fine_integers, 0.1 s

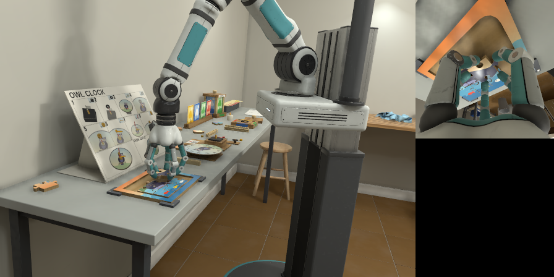R 483 182 39, 0 0 -100, -92 40 0, 52, tips 0 -28 146, 35 -12 146, 21 30 146, -22 31 147, -37 -13 146. Base. Camera 403 1184 388, -5 -97 -23, -100 3 6
48306,18218,3888,17256,-26211,12,5229,0,-2822,14635,3506,-1213,14639,2098,2955,14649,-2199,3096,14673,-3739,-1264,14594,0,0,0

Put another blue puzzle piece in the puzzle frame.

48388,18272,3488,17388,-26192,-91,3750,0,-2642,14564,3327,-962,14561,2000,2620,14554,-2177,2728,14613,-3621,-1074,14544,-18,4,-2
